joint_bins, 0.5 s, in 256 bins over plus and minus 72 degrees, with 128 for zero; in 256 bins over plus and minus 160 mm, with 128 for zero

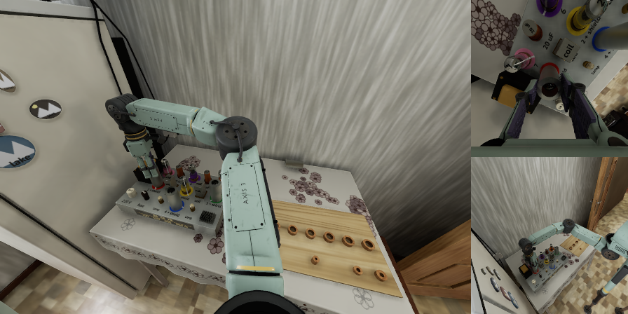R joints -18 110 -92 75 -71 93 149, 555 496 147, 0 0 -100, -83 -56 0, 41. Torso joints 572. Base. Head 20 38. Camera 237 30 565, 74 27 -62, 34 -94 0

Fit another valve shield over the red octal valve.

128 125 126 130 126 125 129 66 128 128 128 128 128 128
